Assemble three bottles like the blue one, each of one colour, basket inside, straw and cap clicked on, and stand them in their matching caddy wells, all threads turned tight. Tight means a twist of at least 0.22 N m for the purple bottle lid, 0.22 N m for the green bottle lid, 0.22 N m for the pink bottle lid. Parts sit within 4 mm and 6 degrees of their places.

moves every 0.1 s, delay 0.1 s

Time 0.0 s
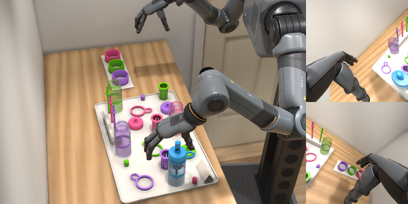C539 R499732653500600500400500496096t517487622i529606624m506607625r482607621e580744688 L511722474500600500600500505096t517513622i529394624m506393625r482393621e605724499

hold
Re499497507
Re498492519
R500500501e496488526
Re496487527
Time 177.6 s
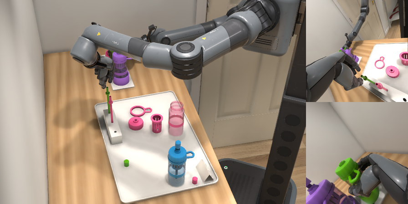C539 R459772664442525422420500560050t516511624i526577624m506579625r486543556e593742690 L456743577499600500467500406020t517472624i525435624m506435624r487460567e524681520

Ri500486498m499484496 L504517501
Ri500486498m499484496 L503518500
Ri500485498m499484496 L501514500
Ri500485498m499484496 L500507500
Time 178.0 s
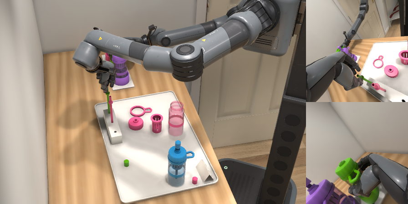C539 R459772664442525422420500560050t516511624i526578625m506579625r486543556e593742690 L457749577499600499468499405020t517472624i525435624m506435624r487460567e524683520

Ri500485498m499484496
Ri500486497m499484496
Ri500486497m499484496 Lt500497500i500502500m500502500
Ri500485497m499484496 Lt500495500i500504500m500504500
Ri500486498m499484496 Lt500495500i500504500m500504500
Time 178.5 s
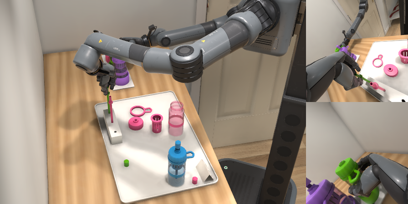C539 R459772664442525422420500560050t516511624i526577624m506579625r486543556e593742690 L457751577499600499468499405018t517470624i525436624m506436624r487460567e524684520

Ri500486498m499484496 Lt500495500i500504500m500504500
Ri500486498m499484496 Lt500495500i500504500m500505500
Ri500485498m499484496 Lt500495500i500505500
Rt503529495i500485498m499484496 Lt500495500i500505500m500505500
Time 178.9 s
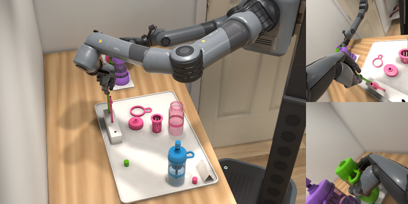C539 R459772664442525422420500560050t516511624i526578625m506579625r486543556e593742690 L457751577499600499468499405007t517464624i525441625m506442624r487460567e524684520

Ri500485497m499484496 Lt500495500i500505500m500505500
Ri500485497m499484496 Lt500495500i500505500m500505500
Ri500486497m499484496 Lt500498499i500501499m500500499
Ri500486497m499484496 Lt501494498i500502499m500501499r500500498
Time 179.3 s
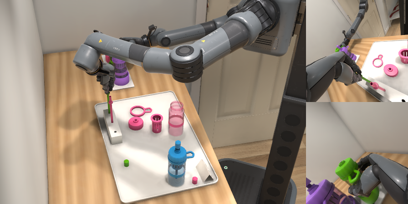C539 R459772664442525422420500560050t517511624i526577625m506579625r486543556e593742690 L457751577499600499468499405000t517461624i524445625m506446625r487460567e524684520

Ri500486497m499484496 Li500501499m500501498r500500497
Rt502530494i500486498m499484496 Lt500494498i500503499m500504499
Ri500486498m499484496 L500499500t500496499m500503499r500500497
Ri500486498m499484496 L500492500i500502499
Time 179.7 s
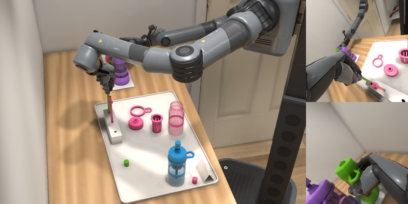C539 R459772664442526422420500560050t517511624i526578624m506579625r486543556e593742690 L457751577499600499468499405000t517460624i524445624m506445625r487460564e524684520

Ri500485498m499484496 L500484500r500499498
Ri500485498m499484496 L500480500
Ri500485498m499484496 L500478500
Ri500485497m499484496 L500475501
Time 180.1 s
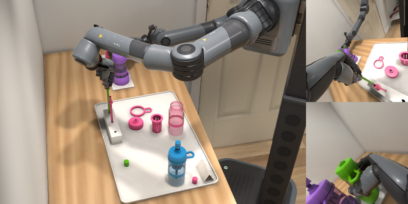C539 R459772664442525422420500560050t517511624i526578625m506579625r486543556e593742690 L457744577499600499468499405000t517460624i524445624m506445625r487459562e524682519

Ri500485497m499484496 L500472502
Ri500486497m499484496 L500466506500499499500e499485500
Ri500486497m499484496 L500461512
Ri500486498m499484496 L500458521
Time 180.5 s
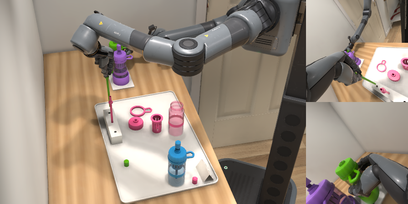C539 R459772664442525422420500560050t517511624i526577625m506579625r486543556e593742690 L457731578500600499469499405000t517460624i524445624m506445625r487459561e525677519

Ri500486498m499484496 L501459530i500502500r500500499
Ri500486498m499484496 L501461540500499500500
Ri500485498m499484496 L501465547t500495498
Ri500485498m499484496 L500470552501499500500i500503499
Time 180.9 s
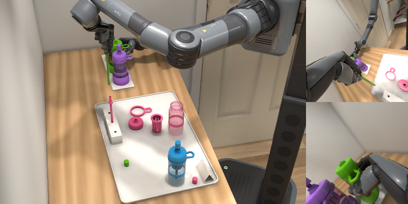C539 R459772664442526422420500560050t517512624i526578625m506579625r486543556e593741690 L457714593500600499469499405000t517460624i524445625m506445625r487459561e521673523

Ri500485498m499484496 L500475554501498500500e482495528
Ri500485497m499484496 L501479556
Ri500485497m499484496 L501483557500499501500m500503499
Ri500485497m499484496 L501488559500499501500
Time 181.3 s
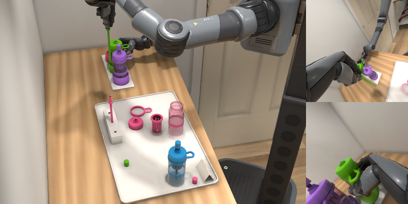C539 R459772664442525422420500560050t517511624i526577625m506579625r486543556e593742690 L458703616501600500471500404000t517460623i524446625m506445625r487459561e513672535

Ri500486498m499484496 L501492560501498500500r500499499
Ri500486498m499484496 L501497559e488498543
Ri500486498m499484496e500500501 L502502557e491496542
Ri500486497m499484496 L501506551500499501500
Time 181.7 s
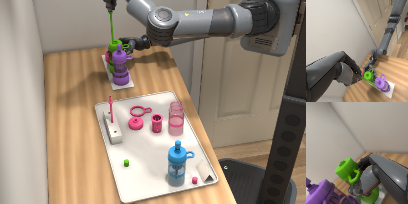C539 R459772664442525422420500560050t517511624i526578625m506579625r486543556e593742690 L458701642501600500473500404000t517460623i524446625m506445625r487458560e506672553

Ri500485497m499484496 L501511543
Ri500485497m499484496 L500517531501499501500
Ri500486498m499484496 L500519521
Ri500486498m499484496 L500517511
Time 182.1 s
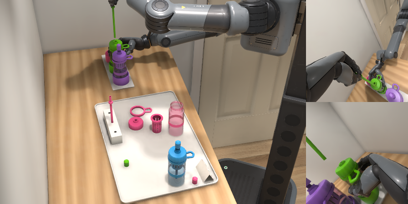C539 R459772664442525422420500560050t517511624i526577625m506579625r486543556e593742690 L458706659500600500474500403000t517460623i524446625m506445625r487458560e505672569

Ri500486498m499484496 L500512505
Ri500485498m499484496 L499507501
Ri500485498m499484496
Ri500485498m499484496
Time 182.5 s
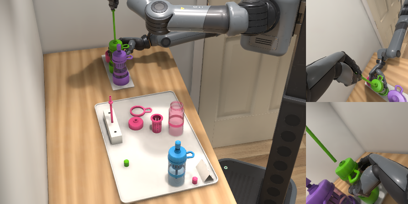C539 R459772664442525422420500560050t517511624i526578625m506579625r486543556e593742690 L458710661500600500474500403000t517460623i524446625m506445625r487458560e505675571

Rt503529494i500485497m499484496
Ri500486497m499484496
Ri500486497m499484496
Ri500486498m499484496
Ri500486498m499484496 L501500499502499500500
Ri500486498m499484496 L501500498503499500500
Ri500485498m499484496 L501501498504500500500
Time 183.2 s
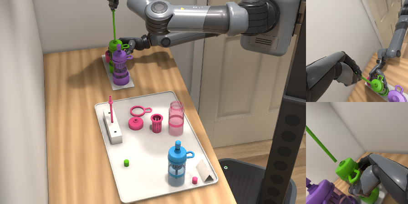C539 R459772664442525422420500560050t517511623i526578625m506579625r486543556e593742690 L458711661500600501475501403000t517460623i524446625m506445625r487458560e505675570

Ri500485498m499484496 L501501499504501500500
Ri500485497m499484496 L501501499503500500500
Ri500486497m499484496 L500500499502500500500
Ri500486497m499484496
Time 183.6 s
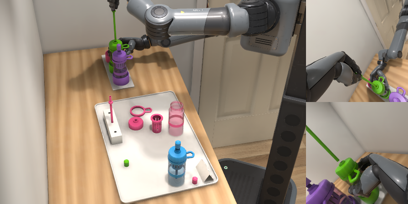C539 R459772664442525422420500560050t517511623i526577625m506579625r486543556e593742690 L459711660500600507475506403000t517460623i524446625m506445625r487458560e505677567

Ri500486498m499484496
Ri500486498m499484496
Ri500486498m499484496
Ri500485498m499484496
Ri500485498m499484496
Ri500486498m499484496 L501502500
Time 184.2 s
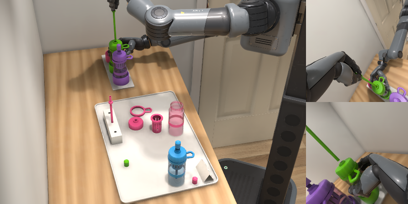C539 R459772664442525422420500560050t517511623i526577625m506579625r486543556e593742690 L458711660500600507474507404000t517460623i524446625m506445625r487458560e505677567

Ri500486497m499484496 L501505500501500499500
Ri500486497m499484496 L500506500
Ri500486497m499484496 L500506500
Ri500486498m499484496 L500505500
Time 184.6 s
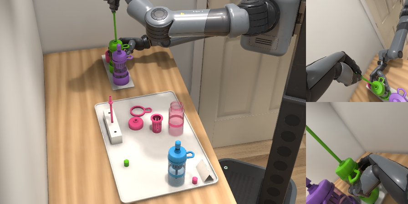C539 R459772664442525422420500560050t517511623i526577625m506579625r486543556e593742690 L459713660501600508475508404000t517460623i524446625m506445625r487458560e505678566

Ri500486498m499484496 L500505500
Ri500486498m499484496 L500505500
Ri500485498m499484496 L500506500
Ri500485498m499484496 L500506500
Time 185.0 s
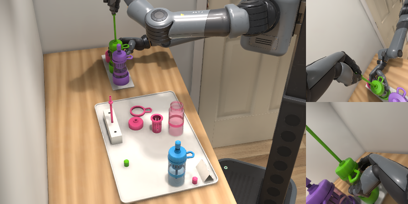C539 R459772664442525422420500560050t517511623i526578625m506579625r486543556e593742690 L459715660501600508475508404000t517460623i524446625m506445625r487458560e505679566

Ri500486498m499484496 L500506500
Ri500486497m499484496 L500505500
Ri500486497m499484496 L501505500
Ri500486497m499484496
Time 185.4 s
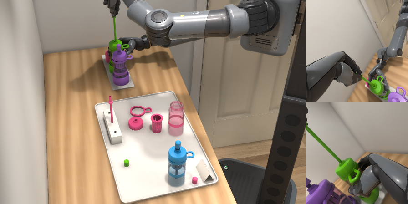C539 R459772664442525422420500560050t517511623i526577625m506579625r486543556e593742690 L459718660501600508475508404000t517460623i524446625m506445625r487458560e505681566

Ri500486498m499484496
Ri500486498m499484496
Ri500486498m499484496
Ri500485498m499484496 L500501500
Rt502529495i500485498m499484496 L499506500
Ri500485498m499484496 L499512499500500499500e500502501
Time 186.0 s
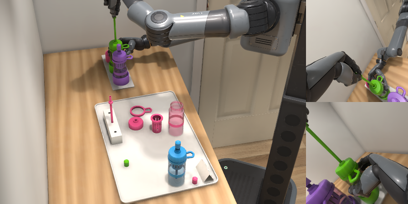C539 R459772664442525422420500560050t517511623i526578625m506579625r486543556e593742690 L459718660501600508475508404000t517460623i524446625m506445625r487458560e505681566

Ri500486497m499484496 L499515499
Ri500486497m499484496 L499517500500500499500
Ri500486497m499484496 L500519500
Ri500486498m499484496 L500520500
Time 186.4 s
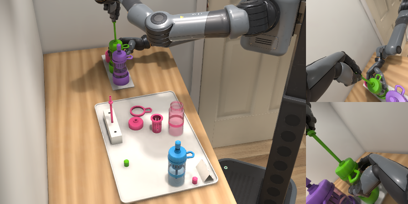C539 R459772664442525422420500560050t517511623i526577625m506579625r486543556e593741690 L458724660502600508475509404000t517460623i524446625m506445625r487458560e505683567

Ri500486498m499484496 L500518500
Ri500486498m499484496 L500515500
Ri500486498m499484496 L500509500
Ri500486498m499484496 L500503500
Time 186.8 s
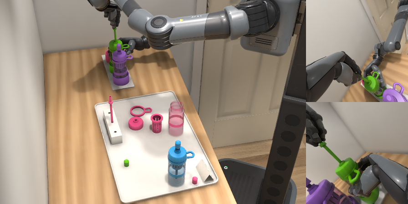C539 R459772664442525422420500560050t517511623i526577625m506579625r486543556e593741690 L458732660502600508475509404000t517460623i524446625m506445625r487458560e506687567

Ri500486498m499484496
Ri500486498m499484496
Ri500486498m499484496 L500501500
Ri500486497m499484496 L501511500
Ri500486497m499484496 L501521500
